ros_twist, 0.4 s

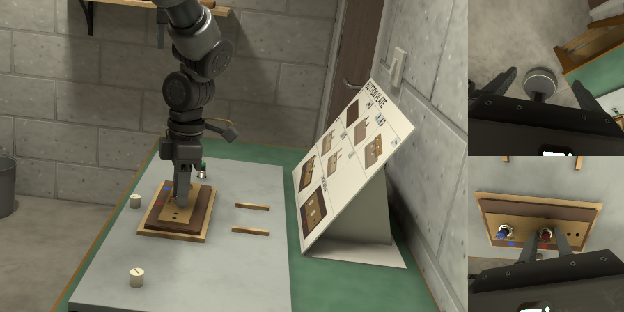R 275 -550 59, 0 0 -100, -43 -90 0, 33. L 651 53 220, 0 0 -100, 0 -100 0, 110. Base. Camera -313 -1330 498, 64 69 -34, 76 -64 11

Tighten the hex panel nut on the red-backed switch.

right_twist: {linear: {x: -0.002, y: 0.000, z: 0.000}, angular: {x: 0.01, y: -0.01, z: 2.02}}
right_gripper: {position: 0.033}
left_twist: {linear: {x: 0.000, y: 0.000, z: 0.000}, angular: {x: 0.00, y: 0.00, z: 0.00}}
left_gripper: {position: 0.110}
cmd_vel: {linear: {x: 0.000, y: 0.000}, angular: {z: 0.000}}
